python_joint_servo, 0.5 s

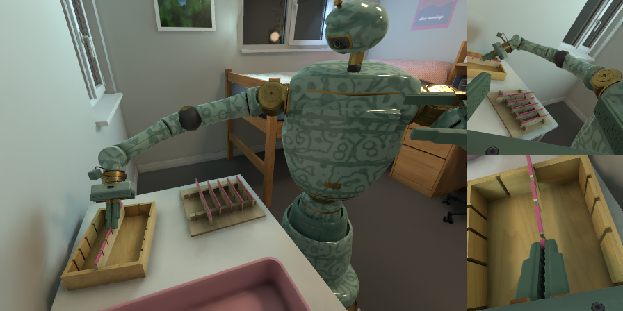R joints 45 76 -43 51 -66 65 -94, 526 -635 67, 64 32 -70, 45 -90 0, 3. L joints 67 36 -29 113 -74 75 -40, 431 51 409, -19 -98 -7, -95 16 28, 110. Torso joints 241. Base. Camera 892 -161 520, -86 -25 -44, -27 96 -1
right.servo_j([0.779, 1.319, -0.746, 0.893, -1.146, 1.136, -1.639])
right.gripper.move(0.003)
left.servo_j([1.171, 0.625, -0.502, 1.972, -1.296, 1.301, -0.696])
left.gripper.move(0.110)
torso.move(0.241)
base.move(0.000, 0.000, 0.000)

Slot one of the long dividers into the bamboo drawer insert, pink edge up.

right.servo_j([0.773, 1.292, -0.745, 0.861, -1.142, 1.131, -1.666])
right.gripper.move(0.000)
